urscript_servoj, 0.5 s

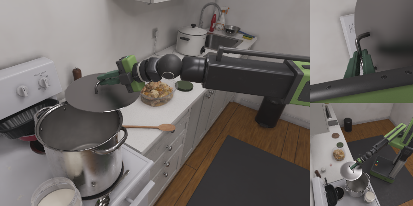R joints -70 197 -25 -26 118, 420 873 1242, 48 78 -40, -21 -34 -92, 9. Torso joints 838. Camera -253 837 1602, 80 -19 -57, -18 -98 6
servoj([-1.2207, 0.197, -0.4414, -0.4545, 2.0556])
rq_move(234)
set_torso([0.838])

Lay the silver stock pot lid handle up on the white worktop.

servoj([-1.0401, 0.180, -0.3047, -0.4294, 1.9059])
rq_move(255)
